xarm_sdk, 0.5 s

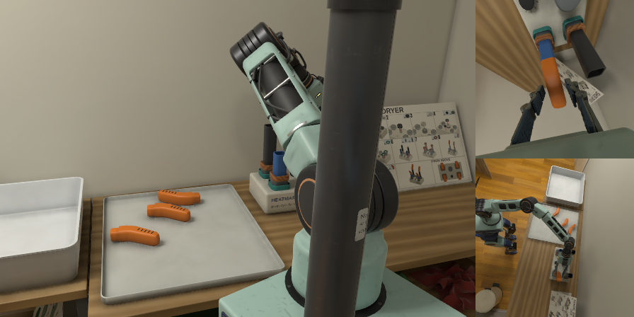R 517 -527 258, -22 -67 -71, 95 -31 0, 51. Base. Camera -317 415 608, 77 -52 -35, -56 -83 1
arm.set_servo_cartesian([516.9, -526.8, 258.2, 179.8, 44.9, 71.9])
arm.set_gripper_position(315)
base.move(0.0, 0.0, 0.0)

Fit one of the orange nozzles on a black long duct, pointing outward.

arm.set_servo_cartesian([515.3, -527.5, 231.9, 179.8, 44.9, 72.4])
base.move(-0.1, 0.2, 0.0)
